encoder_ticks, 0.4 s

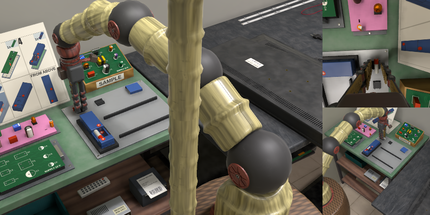R joints -19 59 13 50 0 58 -83, 786 257 31, 0 0 -100, 98 20 0, 30. Torso joints 302. Base. Camera -466 390 965, 74 -27 -62, -35 -94 -2
1835,2715,2195,2617,2048,2709,1105,30,302,0,0,2048

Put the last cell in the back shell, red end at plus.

1835,2715,2196,2617,2048,2708,1106,11,302,0,0,2048
